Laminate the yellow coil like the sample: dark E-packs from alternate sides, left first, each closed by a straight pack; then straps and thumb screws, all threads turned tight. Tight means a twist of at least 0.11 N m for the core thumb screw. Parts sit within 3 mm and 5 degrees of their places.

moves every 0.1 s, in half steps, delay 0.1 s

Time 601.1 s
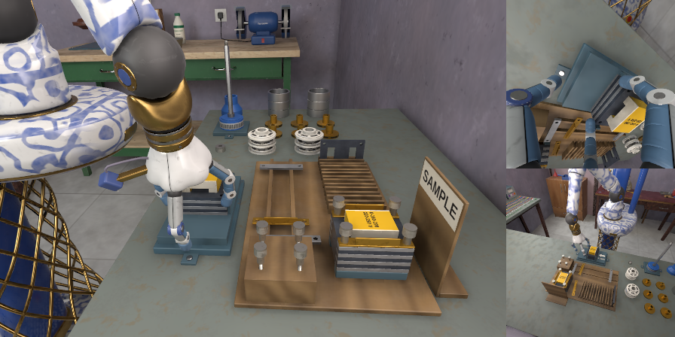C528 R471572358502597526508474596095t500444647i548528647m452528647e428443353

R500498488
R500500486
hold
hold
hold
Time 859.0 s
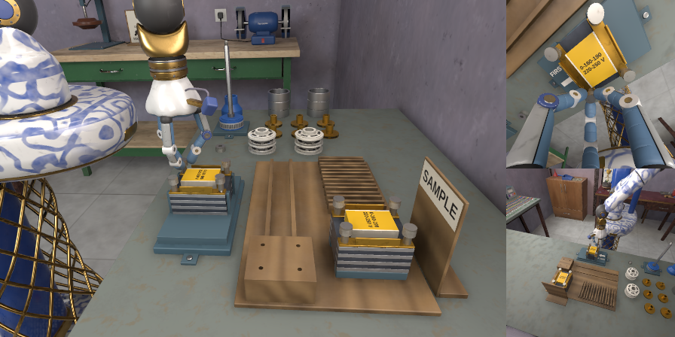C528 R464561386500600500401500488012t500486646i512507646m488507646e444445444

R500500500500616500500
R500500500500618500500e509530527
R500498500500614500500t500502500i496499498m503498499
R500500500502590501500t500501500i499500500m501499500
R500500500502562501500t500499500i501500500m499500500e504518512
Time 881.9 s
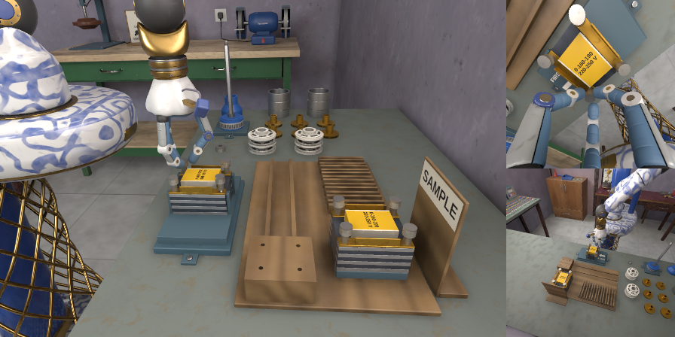C528 R464561385499600500404499471018t500482645i515504645m487513645e443443442

R500500500500438500500t500499502i499504502m498496502
R498502499500468500500t500503501i497501501m501496501
R500502500500490500500i497500501
Rt500505500i496498500m504497500
R500502500500504500500t500508496i490495495m510494494
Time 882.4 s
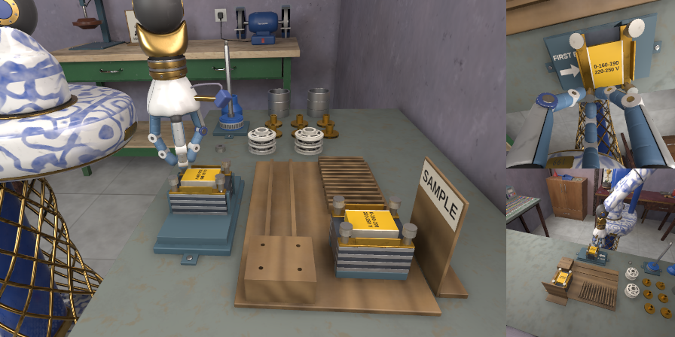C528 R464561385500600499430500429017t500484647i514508646m486509647e442439438

R497502498t500516491i479488486m521487486
R496500495500504500500t500521487i475486480m525485480
R494498494500504500500t500520488i476487482m523487483
R493498493500504500500t500522486i475486481m525486481
Rt500524485i474486480m526485480
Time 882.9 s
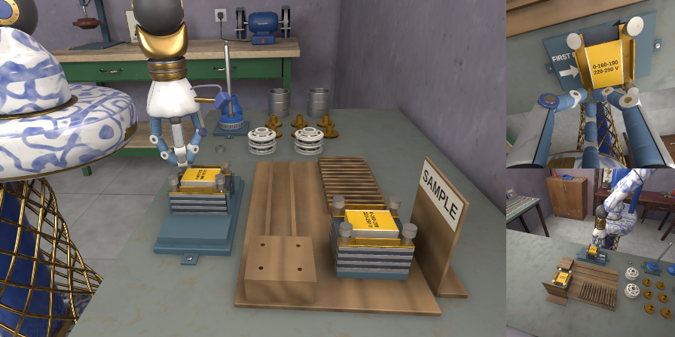C528 R464562385501600500427500431010t500485646i511505645m490506645e443439437

R494498494499502502500t500525484i473486479m526485479
Rt500527483i472485478m527484478
Ri472485477
R493498496500506500500t500526483
R493498496500528500500i473485478
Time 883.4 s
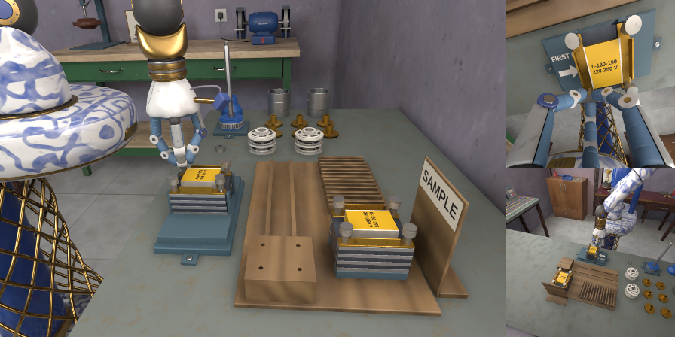C528 R464562385500600500426500432009t500485646i510505644m490505645e443440437

R492498497499550502500
R492498497499562502500
R494498499499560502500t500527483i470487477m525482478e502516523
R495496497499536502500
R494496494500514500500i467490476m522480479
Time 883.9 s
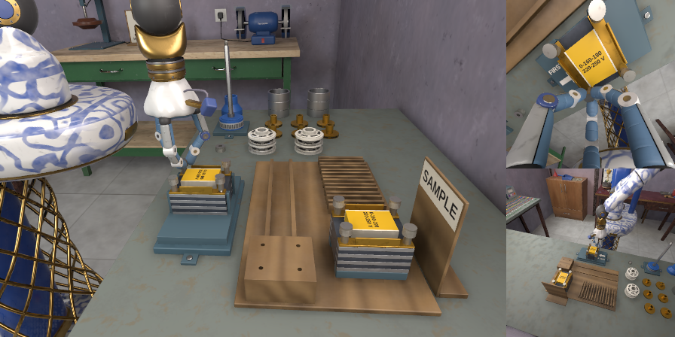C528 R463562386500600500404500471009t500485646i513500645m494507644e443443441

R494498494500504500500i467491476m520480480
hold
R494496494499506502500t500526483i468493477m519480481
R494496494499524502500
R495498497499544502500t501526484m518479482
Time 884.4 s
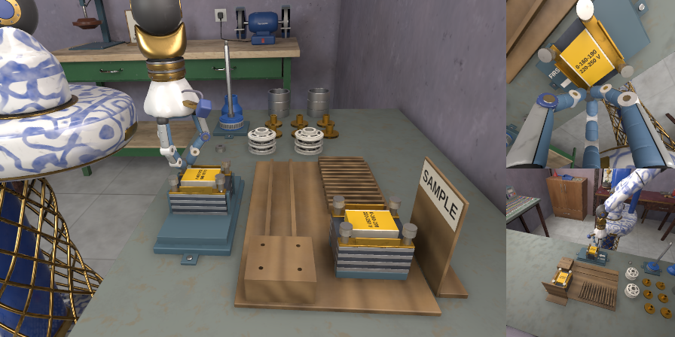C528 R463562386500600500403500474009t500485646i513500645m494507644e443443441

R495498497500554500500i467494477m518479481
R493496496500552500500t501526483i466494477m518478481e501514517
R493496496499532502500
R493496500499512502500t501527483i469497479m519476479
hold
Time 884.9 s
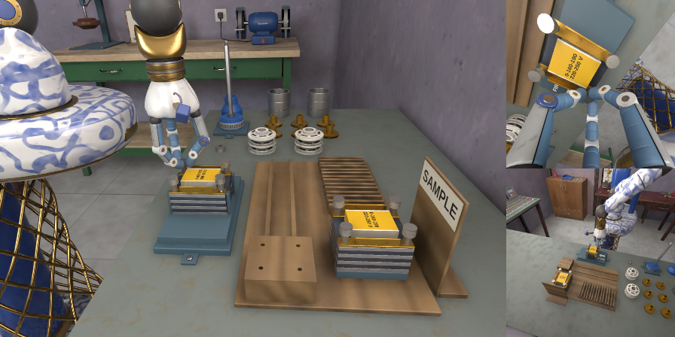C528 R463562385500600500401500512009t500485646i511499644m493508644e444446445

Rt501526483i470498480m518474479
Rt501520488i476495485m517481484
Rt500507497i492499496m505493496
Rt500499500i500501500m499500500
Ri501501500m499501500
Rt500500499i501502500m498501500
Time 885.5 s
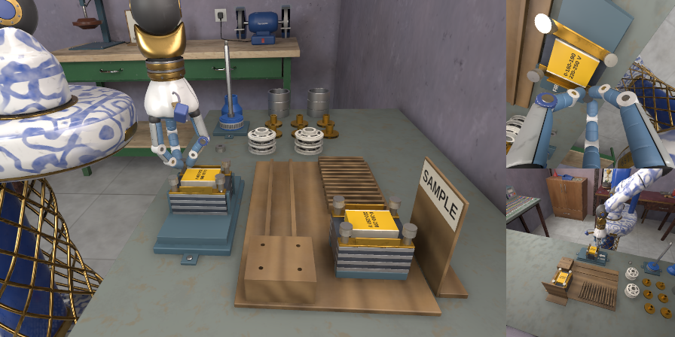C528 R463561386500600500401500513013t500481647i513499644m491508645e444446445

Rt500500499i501502500m498501500
Rt500497499i506506501m493504501
Rt500495499i506509501m491503501
R500500500t500495500i506509502m491503502
Rt500497500i503507501m494501501
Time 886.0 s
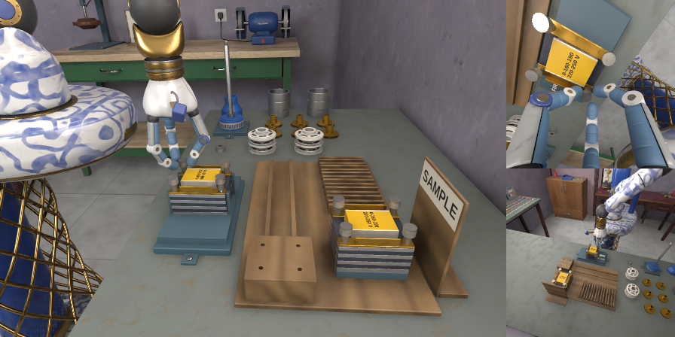C528 R462561386500600500401500513025t500476646i518506645m485511645e444446445

Rt500501501i502504501
Rm498500500
hold
R500498500i500501500
R500496500
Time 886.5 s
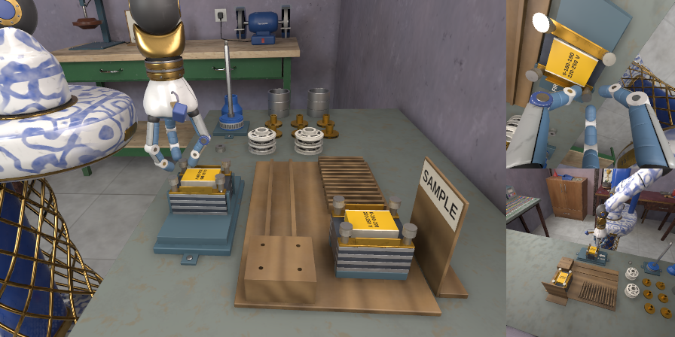C528 R462561386500600500401500513030t500476647i520511646m480512646e444446445

R500488500500496500500
R501480498500486500500
R505476496500460500500
R507476493500430500500
R509478489500408500500
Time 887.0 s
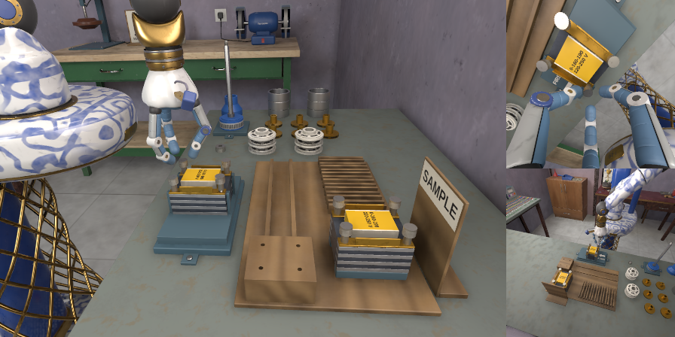C528 R463557385500600499400500491031t500477647i520511646m480512646e441443444

R512480489500396500500e487468464
R515482488500390500500e487468461
R514482490500390500500e484466457
R512480489501390498500e481466455
R512480489501388498500
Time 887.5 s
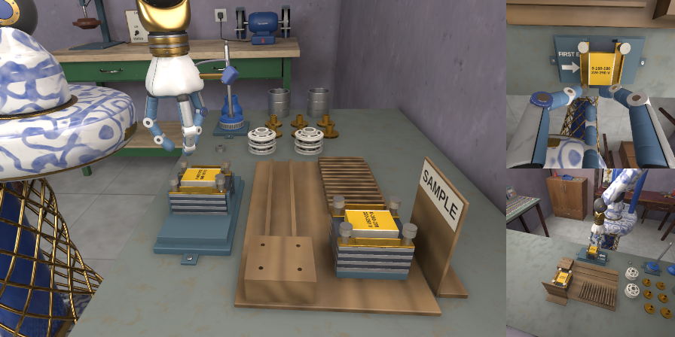C528 R467551382500600499455499411031t500477647i520511646m480512646e437433434

R512484489500390500500
R515486488498390499500
R516492486500390500500
R517496484500390500500e499492460
R518498483500388500500e503494462
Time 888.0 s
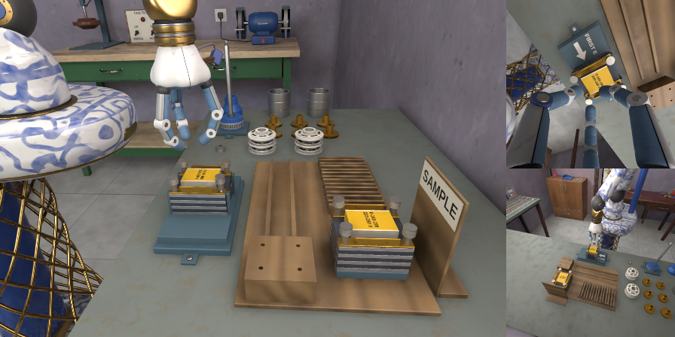C528 R471548378500600499565499424031t500477647i520511646m480512646e433426419

R518498483500390500500e503496462
R518498483501388498500e503496462
R519500484501392498500
R517504484500390500500
R517506484498390499500
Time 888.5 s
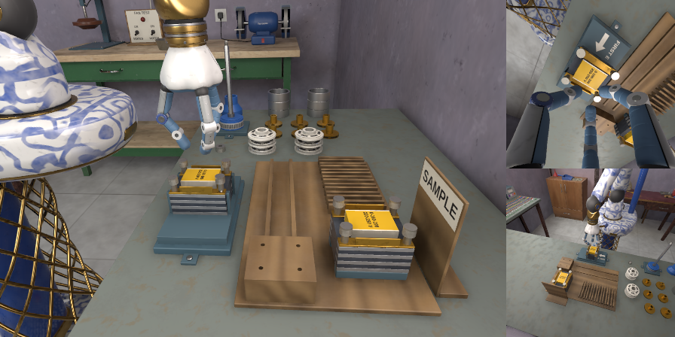C528 R476548373500600500598500518031t500477647i520511646m480512646e434425408

R515510488498388499500
R512514489500388500500
R512518489500390500500
R513518487501390498500
R512516489501390498500e510510469
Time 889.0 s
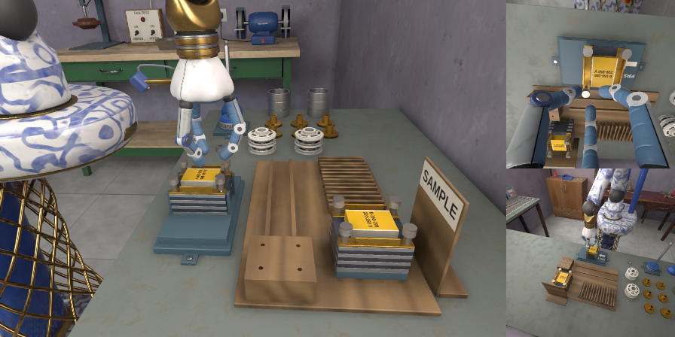C528 R479553370500600500531500595031t500477647i520511646m480512646e436427398

R512514489498398499500
R510512492498422499500
R506508494500448500500
R502502497500472500500
hold
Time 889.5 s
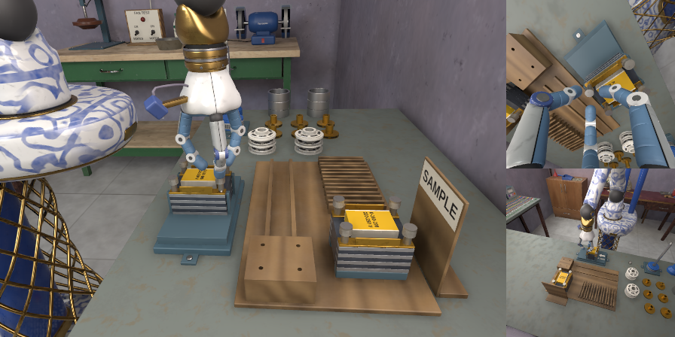C528 R482555368500600500467500594031t500477647i520511646m480512646e438429392

hold
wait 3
R500500500
R500502500
hold
hold
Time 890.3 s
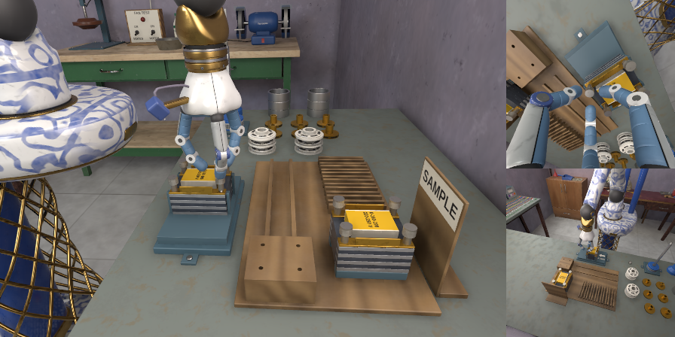C528 R482556368500600500467500595031t500477647i520511646m480512646e438429392

hold
R502508501t500501499
R503516502t500505498i496498498m504497498
R506520501t500503500i499499500m501499500
R504520500501500498500t500501500i499499500m501499500
R502516501t500502499i497498499m504498499
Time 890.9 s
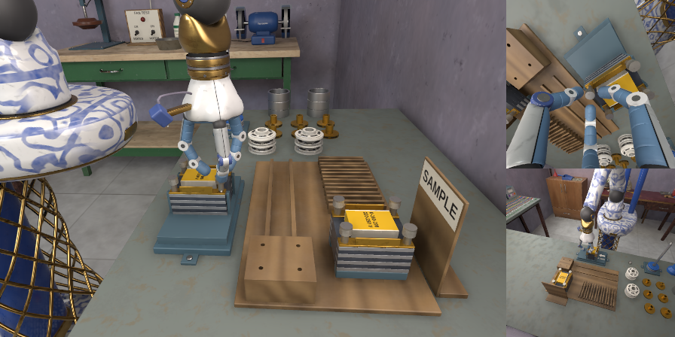C528 R482559368500600500467500595025t500480646i518510645m482510645e440430392

R500512500t500503501i498499501m503499501
R500506500t500503501i493496501m504498501
Rt500503501i498499501
Rt500505500i496498500m504498500
Rt500502499i498499499m502499499
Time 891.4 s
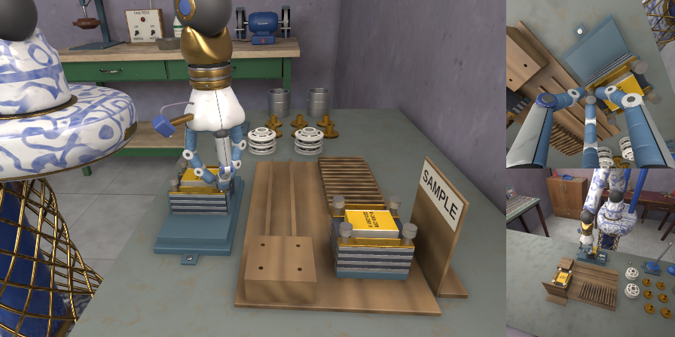C528 R483561368501600500467500595018t500483647i514508647m485509647e441432390

Rt500505498i494497497m506497497
R500500500500504500500t500501500i499500500m501499500
R500500500500522500500t500504499i496498499m503498499
R500498500500546500500t500503499
R499500502499578502500i496498498
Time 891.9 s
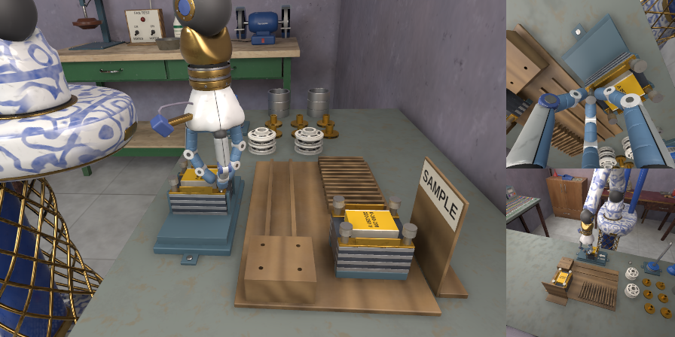C528 R483561368501600500479500598013t500486646i513507647m488507646e442432392

R499500502501602503500i496498498
R500500500502614501500t500504499i496498498m504497498e516508538
R500500500500618500500t500504498i495498498
R500500500499616502500t500504498
R500500500501616503500
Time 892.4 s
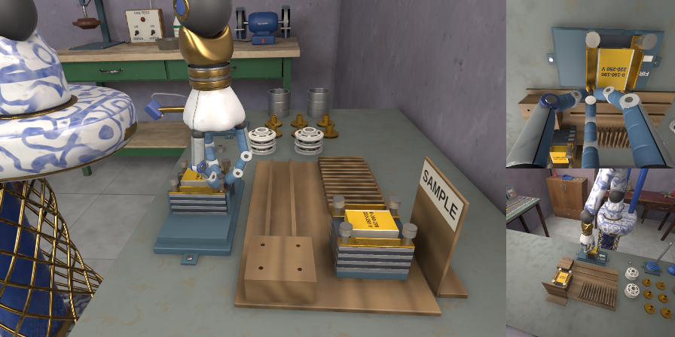C528 R483561368500600500571500570012t500486647i513506646m488507646e446434402

R500500500502616501500
R500500500500614500500e514514537
R499500502499614502500
R502500501501618503500
R500500500502616501500e516520538
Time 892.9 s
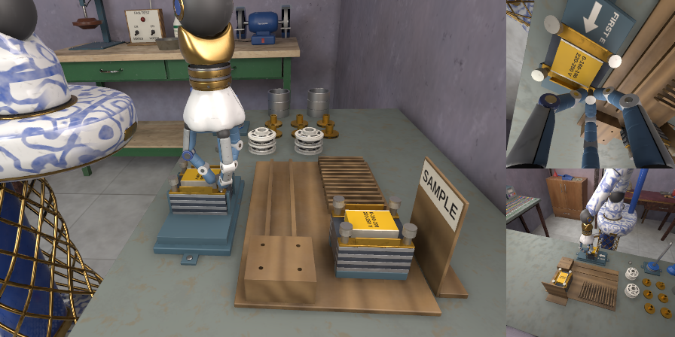C528 R483561368500600500595500468012t500486646i512507646m488507646e450438411

R500500500500616500500
R500500500500616500500
R500500500500616500500
R500500500501616503500e515528540
R500500500501618503500
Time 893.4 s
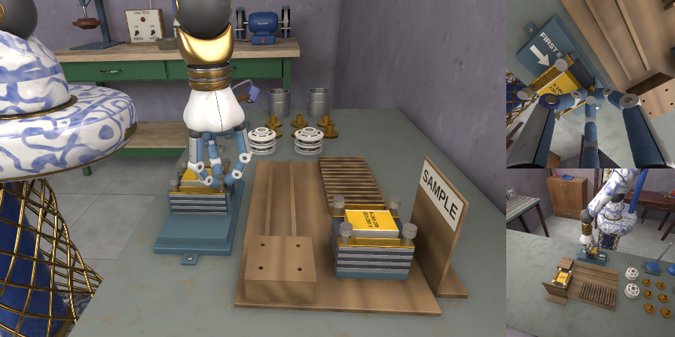C528 R483561368501600501513500401012t500486646i512507646m488507646e454444421

R500500500500618500500
R500500500500618500500m505496497e512528533
R500500500502614501500
R500500500501614503500
R500500500499614502500e510532530
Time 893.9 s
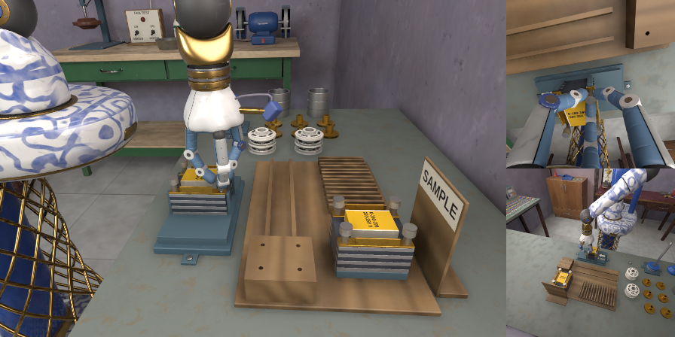C528 R483561368501600501423501436012t500486646i512507646m488507646e457450428

R500500500500616500500
R500500500502616501500e509532527
R501500498501616503500
R500498500499614502500
R500498500500614500500t500503499i496499498m504497498e506526518
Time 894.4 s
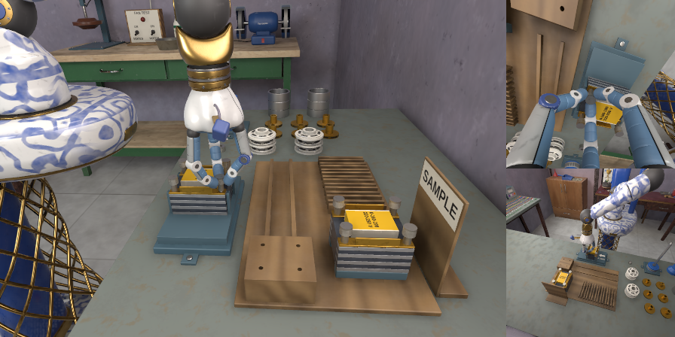C528 R483561368501600500413501549012t500486646i512507646m488507646e459460437

R500500500502592501500t500501500i499500500m501499500
R500500500502562501500t500499500i501500500m499500500
R499498497500532500500t500499500i501501500
R498500499t500498500i501501500m498501500
R500500500t500497500i502501500m498501500
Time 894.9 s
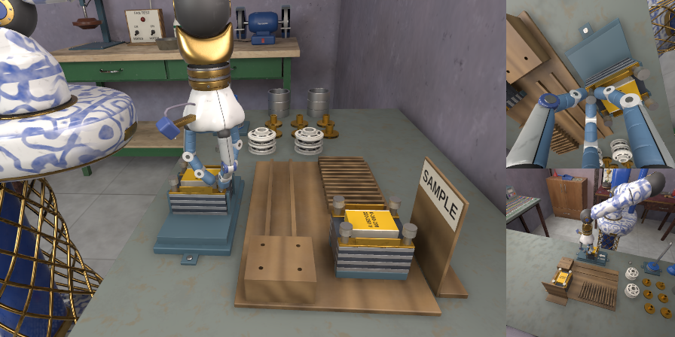C528 R483561368501600500458501591015t500485646i514507647m487508646e460463438

R500500500t500496500i503502500m497501500
hold
Rt500498500m498501500
R500500500500496500500i501501500m498501500
R500500500500478500500t500499500
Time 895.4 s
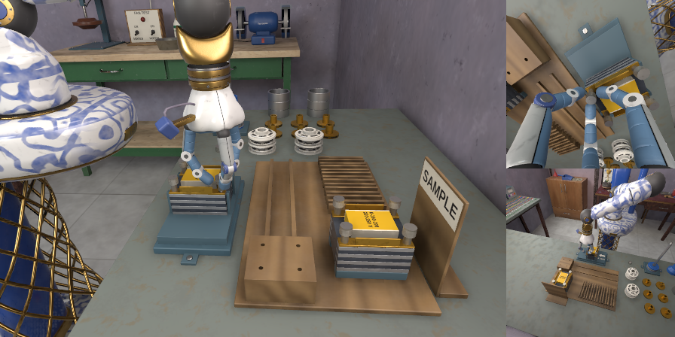C528 R483561368501600500457501590022t500481646i517509647m484509646e460463438

R500498500500454500500e499496497
R500498500500422500500
R500500500498396499500
R498500499499386497500e493470481
R499500502501382498500
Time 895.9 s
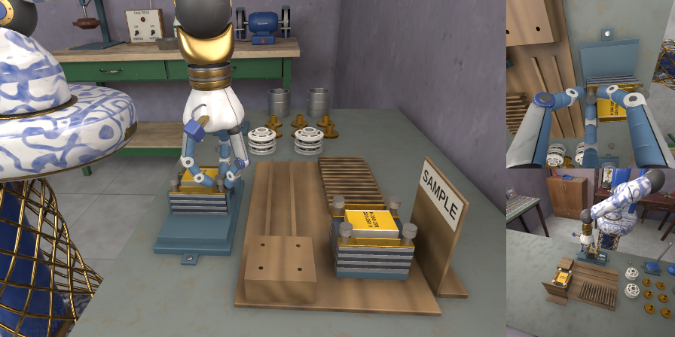C528 R483561368501600500410501544024t500480646i517510647m483510646e459458435

R500500500498382499500
R500498500498384499500e490472478
R500498500500382500500
R500500500501382498500e491472473
R500500500499384497500
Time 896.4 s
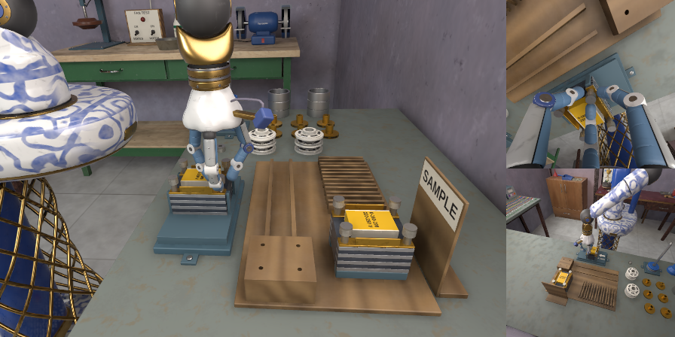C528 R483561368500600500422501437024t500480646i517510647m483510646e457450428

R500500500499384497500
R500498500500384500500
R500498500500384500500e489476469
R500500500499384497500
R500500500499384497500
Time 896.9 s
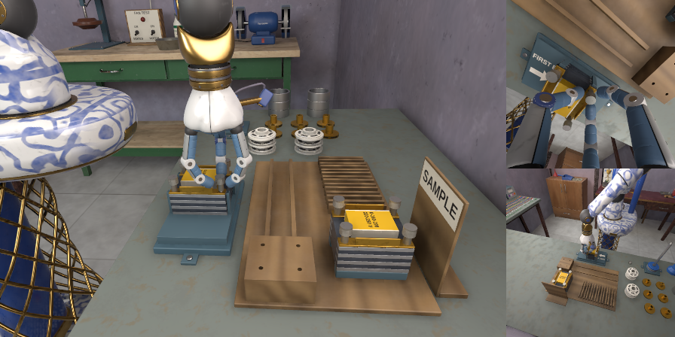C528 R483561368500600501522501402024t500480646i517510647m483510646e453442419

R498498499500382500500e488480467
R500500500500382500500
R500500500498384499500
R500498500498384499500
R500500500500384500500e486486465
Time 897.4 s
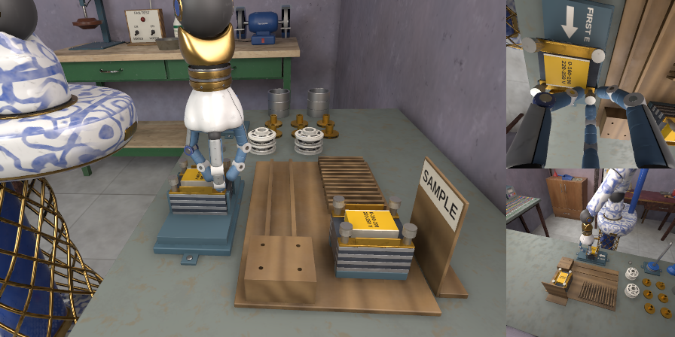C528 R483561368500600500598500478024t500480646i517510647m483510646e449436409

R500500500500384500500
R500498500501384498500
R500500500501384498500
R500500500498384499500e487492471
R500500500498384499500
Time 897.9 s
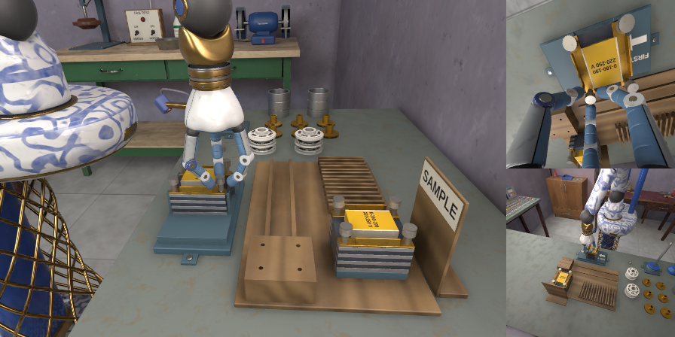C528 R483562368500600500563500578024t500480646i517510647m483510646e445433399

R499500502500382500500
R498500499500384500500
R498500499501384498500e487494468
R500498500501388498500t500503500i498499500m502499500
R500498500498412499500t500505500i496498500m504498500e486498465
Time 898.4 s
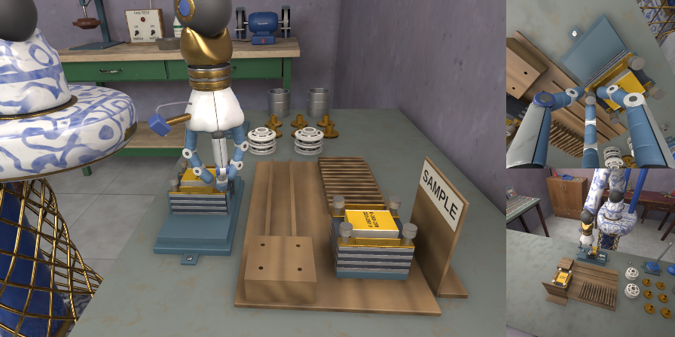C528 R482562368500600500457500590024t500480646i517510647m483510646e441432389

R500500500498444499500
R500500500500490500500t500505500i495497500m504498500e490500478
R500500500500538500500t500501500i499499500m501499500e499500494
R500500500500578500500t500504498i495497497m505497497
R500500500502606501500t500503498
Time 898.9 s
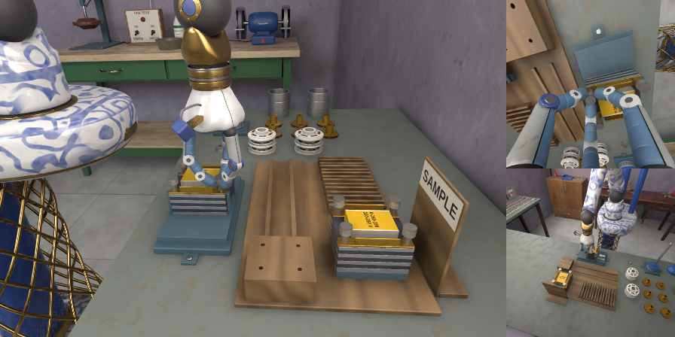C528 R482562368501600499446501584014t500485647i513507647m486508647e440432387

R500498500502614501500t500505498i494497497m505497497
R500498500500618500500i494498498m504497499e515504540
R500498500500618500500
R502498501501616503500
R500500500501618503500
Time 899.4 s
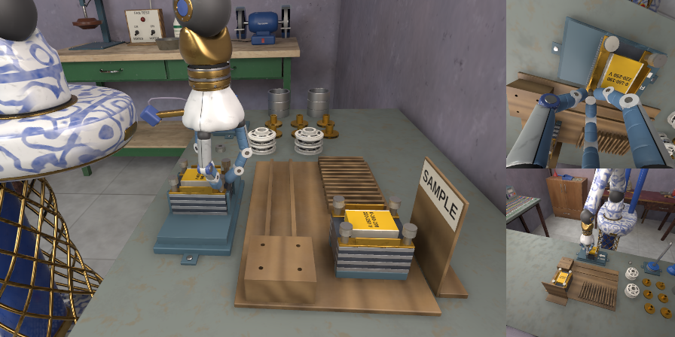C528 R483562368501600500540500592012t500486646i512507646m488508646e443432394

R500498500500616500500
R500498500500618500500e515510540
R500500500501616503500
R500500500501616503500
R500498500500618500500
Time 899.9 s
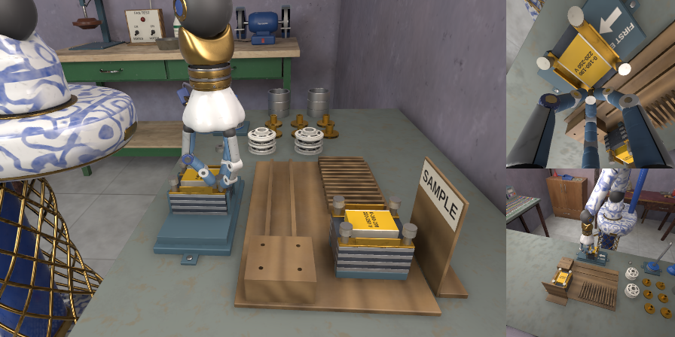C528 R483561368500600500600500493012t500486646i512506647m488507646e448436406

R500498500500616500500e513516539
R500500500502616501500
R500498500501618503500
R500498500501618503500
R500500500500618500500e515524540
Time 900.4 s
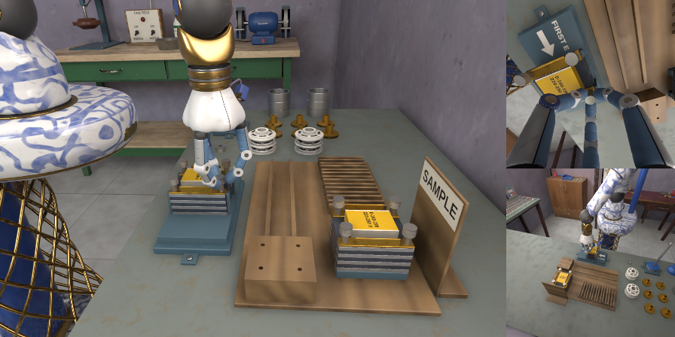C528 R483561368500600501537501407012t500486647i512507647m488508647e452441416

R498500499500618500500m504496497
R498498499499616502500
R500498500501618503500
R500498500502618501500e513530536
R500498500500616500500
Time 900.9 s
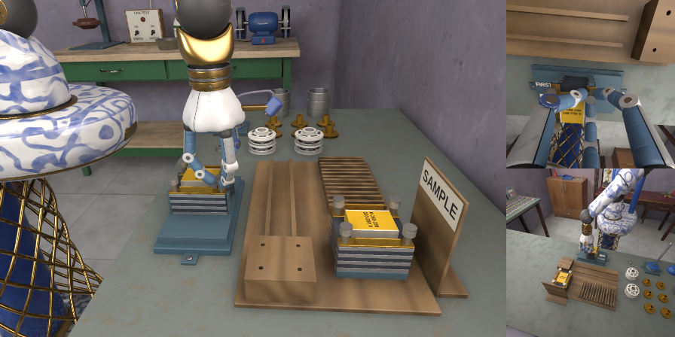C528 R483561368501600501441501420012t500486646i512507647m487507646e455446424

R499498502499618502500
R500498500501616503500
R500498500502616501500e511532528
R500498500500618500500
R500498500499618502500e510538530
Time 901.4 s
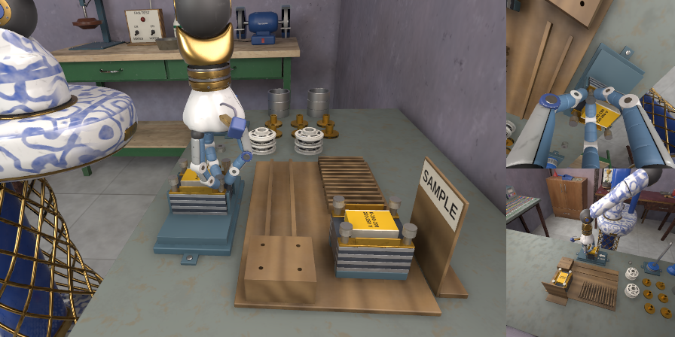C528 R483561368501600500404501529012t500486646i512507647m487507646e458456434

R500498500501612503500t500503499i496498498m503497498e510542530
R500498500502592501500t500501499i499499499m501499499
R500498500500562500500t500499500i501500500m499500500
R500498500500532500500t500499500i501501500m499501500
Rt500498500i501502500m498501500
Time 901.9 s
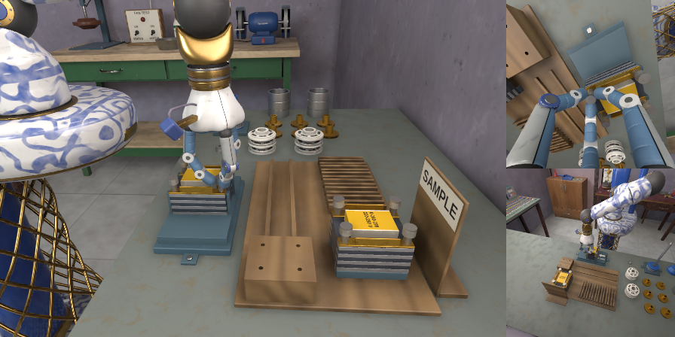C528 R483561368501600500456501590014t500485647i514507647m487508646e460463438

Rt500497500i501502500m497501500
Rt500496500i503502500m496502500
Ri503502500m498501500
Rt500498500m499501500
R500500500500496500500t500499500
